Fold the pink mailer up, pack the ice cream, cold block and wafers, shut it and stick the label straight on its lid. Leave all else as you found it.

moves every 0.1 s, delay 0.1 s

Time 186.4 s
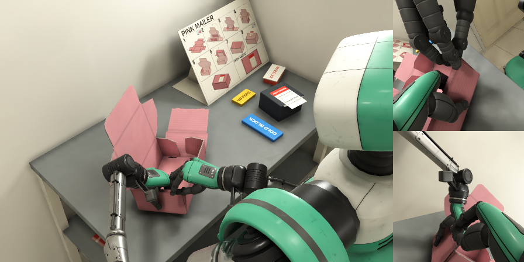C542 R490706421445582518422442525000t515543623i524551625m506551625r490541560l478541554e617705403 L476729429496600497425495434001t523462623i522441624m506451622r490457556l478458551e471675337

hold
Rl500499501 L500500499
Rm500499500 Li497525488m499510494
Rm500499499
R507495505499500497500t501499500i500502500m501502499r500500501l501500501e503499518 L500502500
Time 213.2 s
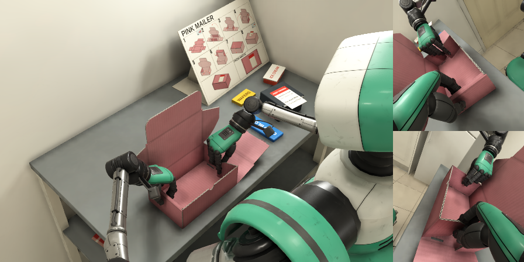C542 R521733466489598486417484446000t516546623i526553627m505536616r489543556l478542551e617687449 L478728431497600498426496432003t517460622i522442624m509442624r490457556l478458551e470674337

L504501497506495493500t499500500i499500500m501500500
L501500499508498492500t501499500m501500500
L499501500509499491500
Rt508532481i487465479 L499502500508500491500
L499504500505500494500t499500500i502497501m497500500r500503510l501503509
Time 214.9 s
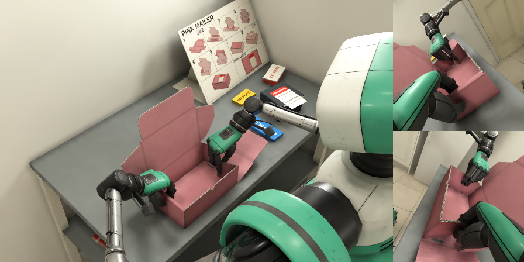C542 R521733466489598486417484446000t515546623i526553626m505535616r489543556l478542551e616687449 L479729430511598514429517431003t517461623i522443623m506444624r490455558l478459551e473678331

L501517500
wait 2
R501503501t504517492i493481491m500498498 L501514500
R500500501499498500500t500501500i500499500m500499500 L501512500
R502498503498495498500t500499500i500501500m500501500 L501509500e500499500
R504494505495492496500t500498500i499501500m500502500 L501507500
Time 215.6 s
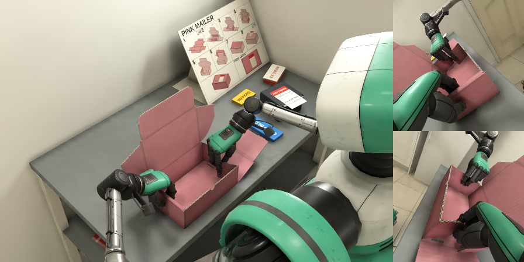C542 R521733466490598486418483445000t516545623i527554627m505536617r489543556l478542551e616687450 L479729430511599513429517431003t517461623i524443623m506444624r490455557l478458551e472677330

R503488506491495491500t500498500i499501500m500503500
R501482505487500487500t499497499i499501499m500503500 L501507500499499498500
R500479506486504484500t499490501i498507499m501515505r500498503l501498502
R500479507486504484500t498484501i497512497m502524507r500499503l500499502
R500487505491503489500t498484502i498514497m502528508r500498507l500499504
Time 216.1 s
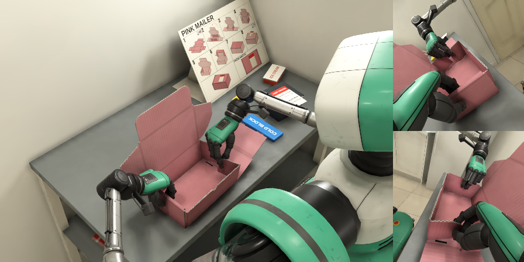C542 R523725468509594468417489446000t517542623i525560626m505543617r490542557l478541552e605681455 L479729430512598513430518431003t518461622i524443624m506444624r490456557l478458551e472677330

Rt498489501i499506499m500520505r500500504l500499503
Ri500500501m500511503l501497504
R499500500m500504502r500500502l501499504
Rm500500501l501499503
Ri500499500r500500502
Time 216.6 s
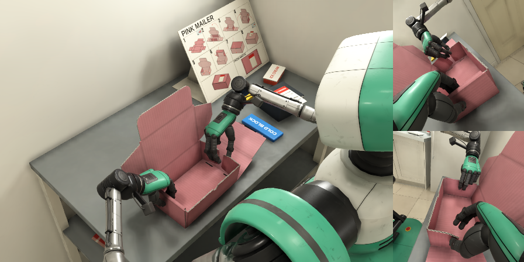C542 R523723469515592462415492448026t515527624i524568625m506568625r490541563l478539558e603680456 L479729431511598513430518431003t518461622i524443624m506444624r490456557l478458551e472677330

R499503503r500500502l500500501
R498508507500499499500
R497511508500498499500
R498511505r500499501
R499510502
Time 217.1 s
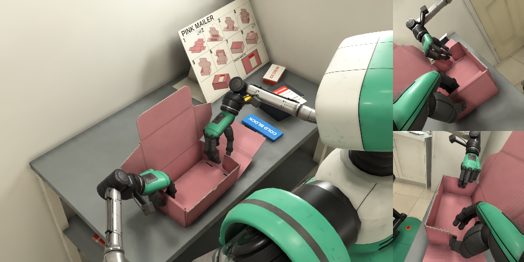C542 R523726471516591463416493446025t515527624i524567625m506567625r490541565l478539559e600679456 L479729431512598513430518431003t518461622i524443624m506444624r490456557l478458551e472677330

R500509500
R501510499l501500501
R502511497
R503511495
R505512493
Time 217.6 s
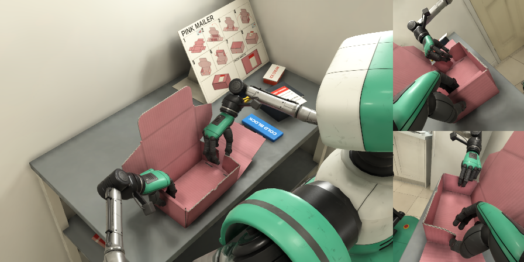C542 R522727471513593465416491446025t515527624i524567625m506567625r490540566l480539559e601680456 L479729431511598513430518431003t518461622i524443624m506443624r490456557l478458551e472677331

R505512493t500502500i500498500m500498500l499500501
R505512494t501507499i500496499m500496499r500500499l499501499
R504512496t502518495i499491498m500491497r500500497l500501498
R504512497t504532487i498484494m499485493l500500497
Rt505539479i497480492m499481490r500500497l500500498
